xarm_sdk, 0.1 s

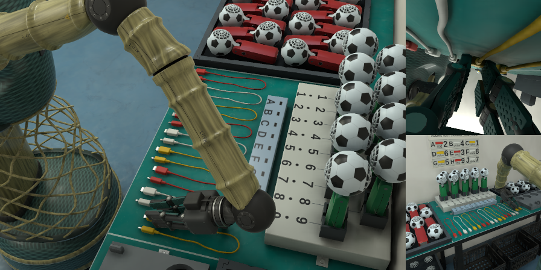R 612 -507 30, -89 19 -40, -21 -98 0, 17. Camera 798 -1071 889, -9 68 -73, 100 8 -5
arm.set_servo_cartesian([611.8, -507.3, 30.1, 179.8, 66.2, -12.2])
arm.set_gripper_position(127)

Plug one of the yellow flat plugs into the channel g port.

arm.set_servo_cartesian([613.4, -507.2, 35.6, 180.3, 65.3, -11.8])
arm.set_gripper_position(65)
